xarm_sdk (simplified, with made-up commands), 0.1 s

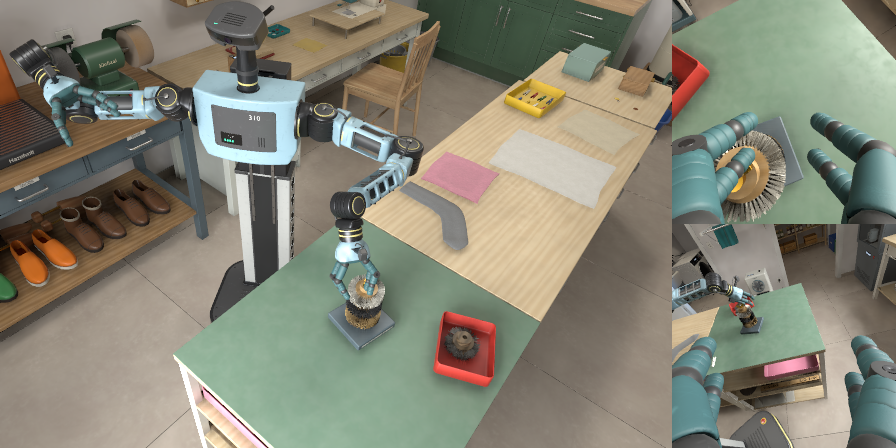R 417 -286 504, 44 78 -44, 78 -58 -25, 112, tips 19 -66 131, 19 66 131, -19 66 131, -19 -66 131. L 559 403 203, 49 22 -84, 41 -91 0, 44, tips 19 30 131, 19 -30 131, -19 -35 132, -19 30 131. Base. Camera 1349 392 1158, -73 -5 -68, -13 99 7
right.set_servo_cartesian([417.0, -285.7, 504.2, -151.0, -59.5, 27.8])
right.set_gripper_position(850)
right.move_thumb(18.6, -65.8, 131.2)
right.move_index(18.6, 65.7, 131.2)
right.move_middle(-18.6, 65.7, 131.2)
right.move_ring(-18.6, -65.7, 131.2)
left.set_servo_cartesian([559.4, 403.3, 202.8, 180.0, -32.9, 24.4])
left.set_gripper_position(334)
left.move_thumb(18.6, 30.1, 131.2)
left.move_index(18.6, -30.1, 130.8)
left.move_middle(-18.6, -35.1, 131.6)
left.move_ring(-18.6, 30.0, 130.8)
base.move(0.0, 0.0, 0.0)

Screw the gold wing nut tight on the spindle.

right.set_servo_cartesian([415.8, -286.2, 504.7, -151.0, -59.6, 27.9])
left.set_servo_cartesian([529.9, 389.0, 203.2, 179.8, -33.0, 24.5])
left.set_gripper_position(333)
left.move_thumb(18.6, 29.7, 131.2)
left.move_index(18.6, -30.6, 131.3)
left.move_middle(-18.6, -30.1, 131.6)
left.move_ring(-18.6, 29.5, 130.9)
base.move(0.0, -0.1, 0.0)
